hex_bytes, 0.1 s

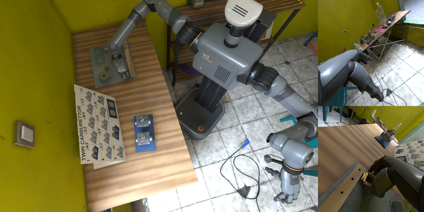R -267 1039 678, 0 100 0, 34 0 -94, 43, tips 17 16 123, 26 76 124, 6 77 124, -13 40 64. L 460 826 -20, -1 100 0, -16 0 99, 96, tips 17 13 122, 29 -106 123, 6 -107 125, -18 -107 121. Base. Camera 1064, -3 92 39, 100 3 0

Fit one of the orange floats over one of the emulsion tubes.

800800800800800800B52800800800800800800800800800800800800800800800800800800000800800800800800800800800800800800800800800800
